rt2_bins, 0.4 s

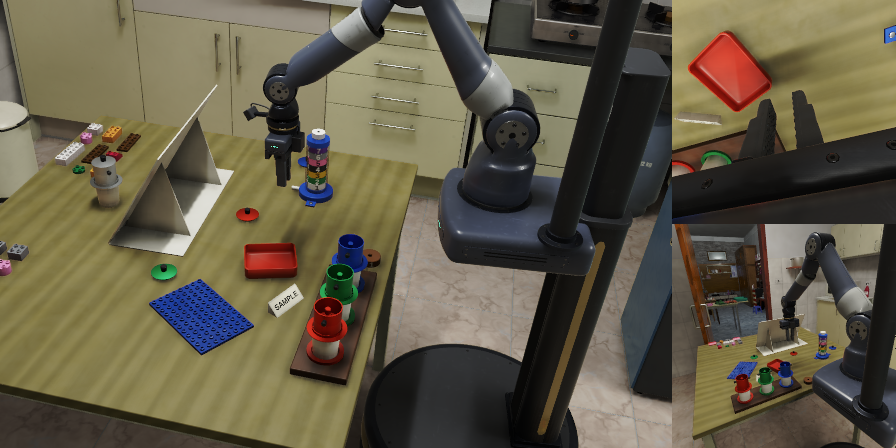R 528 11 959, -3 1 -100, -15 -99 -1, 19. Base. Camera 309 1411 1813, 6 -82 -57, -99 -10 5

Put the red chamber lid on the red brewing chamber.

0 181 81 117 128 126 131 211 128 128 128
